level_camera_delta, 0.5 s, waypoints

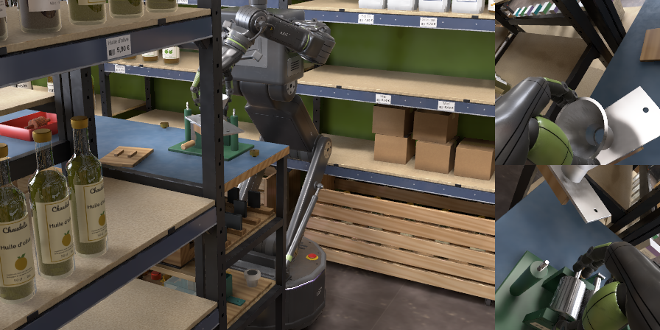R -92 502 1906, -1 100 0, -50 -1 -87, 67, tips 15 8 124, 24 90 125, 6 89 125, -10 41 61, -21 40 56. L -89 405 1704, 0 100 1, 88 -1 48, 68, tips 15 -5 124, 23 -89 125, 6 -87 125, -10 -43 56, -22 -42 51. Base. Camera 607, 0 32 95, 100 1 0

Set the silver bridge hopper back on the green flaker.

R487449518500500500490t500503500i500493500m500494500r500500503l500500503 L498482524500489500485t501465496i499518499m500518496r500500500l500500500 B500500500
